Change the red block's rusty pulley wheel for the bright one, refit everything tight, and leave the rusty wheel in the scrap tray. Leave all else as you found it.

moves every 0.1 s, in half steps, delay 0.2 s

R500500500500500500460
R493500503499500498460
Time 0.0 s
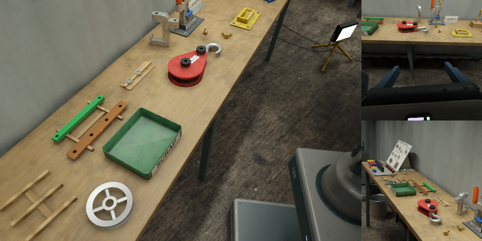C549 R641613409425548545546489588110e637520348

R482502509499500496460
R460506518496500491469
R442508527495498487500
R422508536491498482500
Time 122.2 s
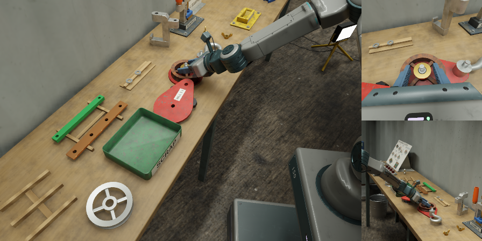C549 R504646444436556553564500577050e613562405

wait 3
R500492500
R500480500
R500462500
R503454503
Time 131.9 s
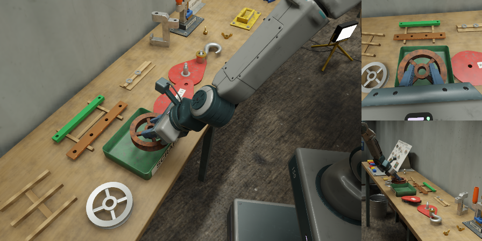C549 R479630357438572531544500590036e576525358

R468550523
R482560513
R495560504
R498554501
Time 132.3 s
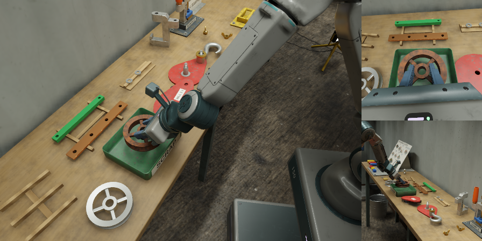C549 R473638361438572531544500590036e569532365

R502540499
R504526499
R504514499
R502506499
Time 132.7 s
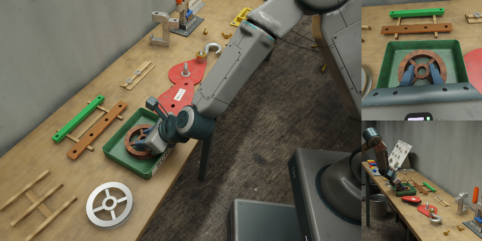C549 R472649362437572531544500590036e562541372

R502502499
hold
hold
R500506500499500498510
hold
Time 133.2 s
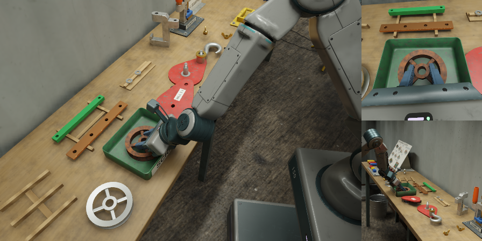C549 R472650362437571531544500590036e560543373

R500502500
hold
hold
hold
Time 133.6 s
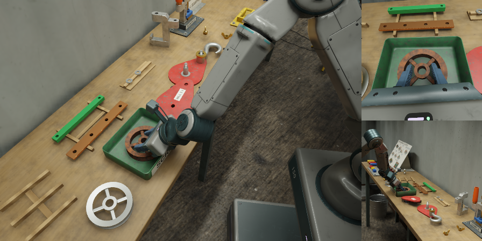C549 R472651362438572530544500590046e560543373

R500490500
R500476500
R500446500
R499420496
R493418477501500504500
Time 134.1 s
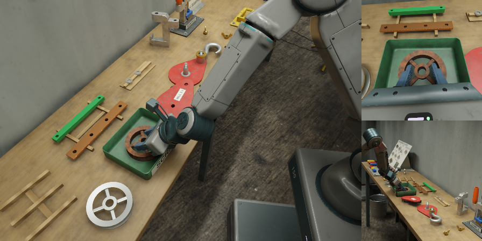C549 R472649362438572530544500590046e561542372

R487436449502498506500
R478468419503496507500e487492471
R472488397504494511500
R467502386504494511500
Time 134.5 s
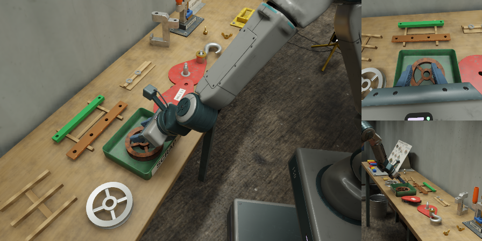C549 R471635357436571531543500590046e567532362

R466508382505494513500
R467512384505494513500
R471518389504494511500
R474518403505496509500
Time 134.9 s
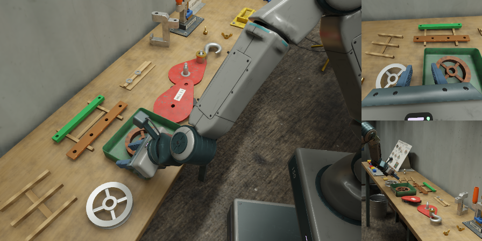C549 R465634335430564530540500592046e557535357

R478516421505496509500
R485512450e463528482
R493506475e481516494
R499502492
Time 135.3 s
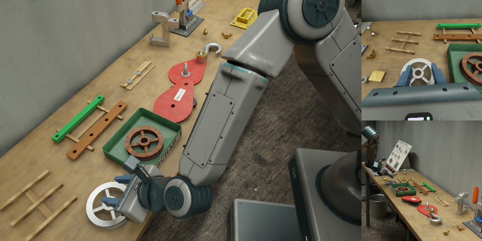C549 R460637315425558530537500593046e544542348

hold
hold
hold
R497506503
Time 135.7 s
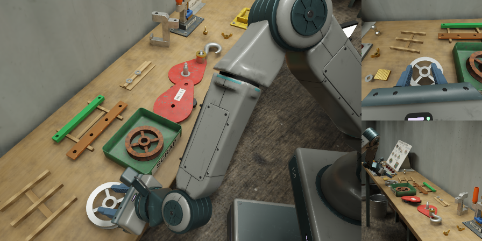C549 R459638312424557530536500593046e541545347

R492516507501500502500
R486534514
R482546515
R485548512
R492542507
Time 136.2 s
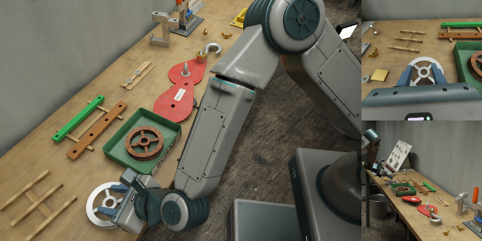C549 R457641313423557530536500593046e539547348

R499528503
R500518500
hold
hold
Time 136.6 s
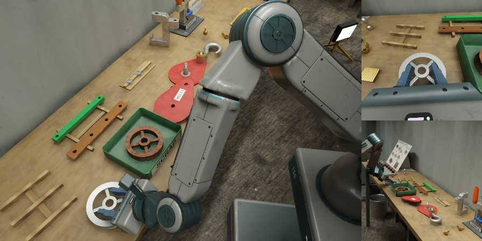C549 R455650315423557530536500593046e534554349

R501500502
R501500502500500500460
R500500500500500500460
R500500500500500500461
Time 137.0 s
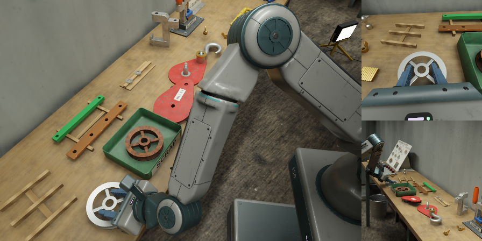C549 R455651315423557530536500593046e534555349

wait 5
R500490500
R500476500
R501442504
R509410512499502503500
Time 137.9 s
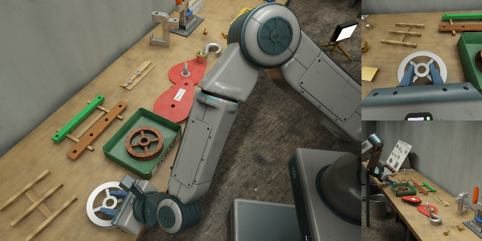C549 R455650315424557530536500593036e534554349

R521392528
R532392545501504502500e588420512
R537396557501504502500e595422509
R539402562501506502500e602424498
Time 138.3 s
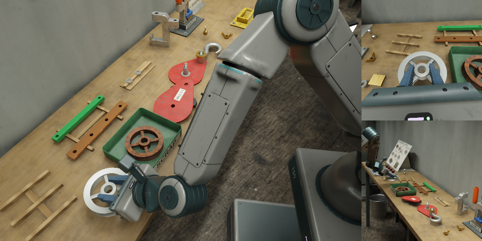C549 R458634319424557530537500593036e544543349

R543406567501506502500
R547414574501506502500
R553428583500506500500
R557442588500508500500
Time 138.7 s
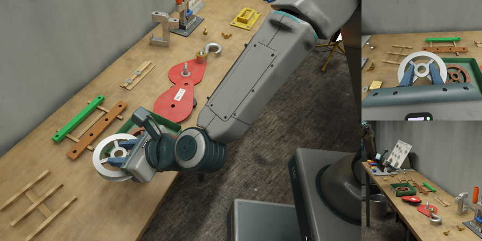C549 R466615332425557533541500591036e564527350

R562458594501510502500
R565470597503510501500
R564484600503508501500
R564492600503508501500
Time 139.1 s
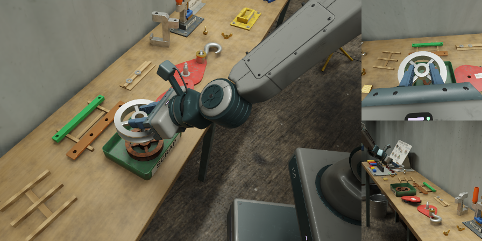C549 R478605350427558537546501589036e586516342

R566496601500510500500
R566496601500510500500
R566496601502510499500e528496494
R566498601503510501500e524500508
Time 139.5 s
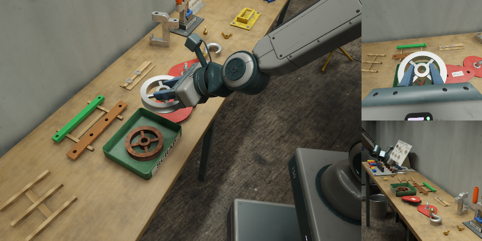C549 R490604370429558541551501586036e596513333

R567502603501510502500e528502528
R566512601501508502500e535508557
R564524600502508499500e543516584
R562534596503508501500e543526595
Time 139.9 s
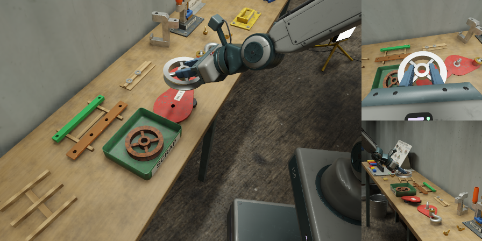C549 R503605391432557545556501583036e602512335

R558546589501508502500e538534599
R555560582501508502500e535542602
R550570575500508500500
R547574568500506500500
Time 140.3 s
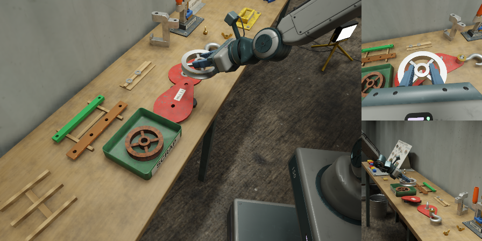C549 R515614410434557549560500580036e610517354

R538566556500504500500
R532554545503504501500
R519532527
R511514513500502500500
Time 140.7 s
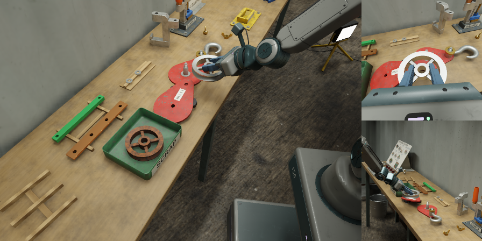C549 R524628423436557552563501578036e617528374

hold
hold
hold
hold
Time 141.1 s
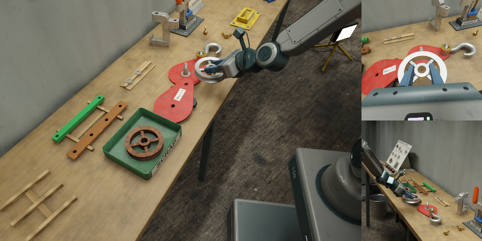C549 R526632426437557553564500577036e618532380

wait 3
R493496505
R482496515
R458498535
R434498553
R422498564
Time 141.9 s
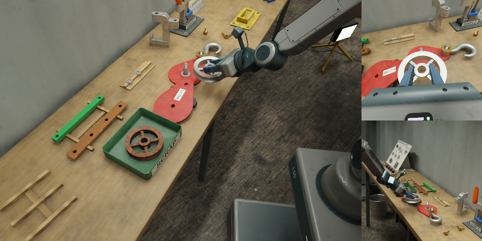C549 R524632428437557553564500577036e617533380

R424498563
R441508548503500501500
R461520532
R482532515
